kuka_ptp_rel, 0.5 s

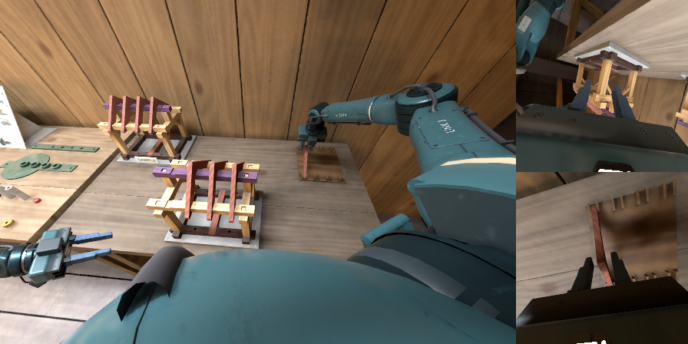R joints 86 53 -119 60 -86 49 40, 562 -495 105, 22 -13 -97, -50 -87 0, 32. L joints 56 63 -89 73 -22 68 63, 434 275 132, 0 -91 -41, 100 0 0, 38. Torso joints 473. Base. Head -25 48. Camera 101 -34 619, 61 -28 -74, -42 -91 0

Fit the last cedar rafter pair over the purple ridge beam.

R: PTP_REL {A1 -1.11, A2 -0.91, A3 0.35, A4 -1.71, A5 0.84, A6 -0.34, A7 -0.92}
R: GRIP(0.4)
L: PTP_REL {A1 0.02, A2 -0.06, A3 -0.01, A4 -0.07, A5 -0.01, A6 0.02, A7 0.04}
